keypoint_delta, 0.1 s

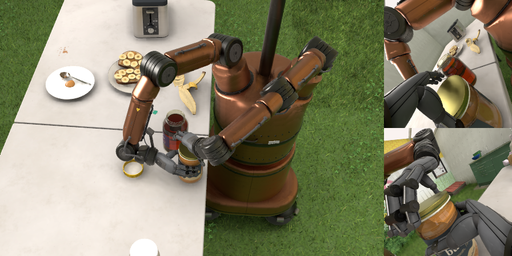R 33 1306 1009, 91 18 39, 39 0 -92, 81, tips 12 -11 103, 17 88 104, 3 86 106, -11 87 103. L 34 1262 1014, -8 97 21, 60 21 -77, 81, tips 11 31 88, 18 -103 96, 4 -102 98, -10 -103 94. Camera 1399, 2 75 66, 100 -3 0

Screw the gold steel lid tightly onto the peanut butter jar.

R500499500505499490497499509t501535501i500471503m501475498r500489502 L500500500t500500500i500500500m500500500r500500500
